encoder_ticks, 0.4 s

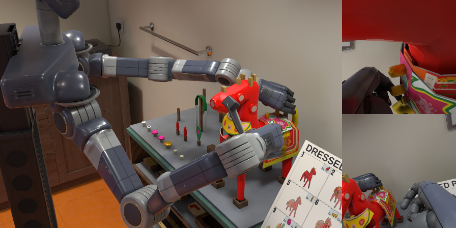R joints 57 62 -13 69 90 -102 11, 502 -382 338, 3 86 -51, 99 4 13, 20, tips 17 23 106, 17 72 107, 6 44 74, -10 40 66, -21 39 60. L joints -8 83 -70 46 36 -45 -27, 739 -109 253, 77 27 -57, -33 94 0, 12, tips 15 -28 124, 15 -66 125, 6 -44 73, -10 -40 64, -22 -40 58. Torso joints 513. Base. Camera 134 -1200 832, 18 88 -44, 98 -21 -4
2699,2749,1904,2832,3071,883,2177,20,17,23,106,17,72,107,6,44,74,-10,40,66,-21,39,60,1961,2996,1246,2575,2453,1533,1745,12,15,-28,124,15,-66,125,6,-44,73,-10,-40,64,-22,-40,58,513,0,0,2048

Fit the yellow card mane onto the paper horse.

2699,2749,1904,2832,3071,883,2177,20,17,23,106,17,72,108,6,44,73,-10,40,66,-21,39,60,1961,2997,1247,2578,2453,1530,1746,15,15,-26,124,15,-68,125,6,-44,74,-10,-40,66,-21,-39,60,513,0,0,2048
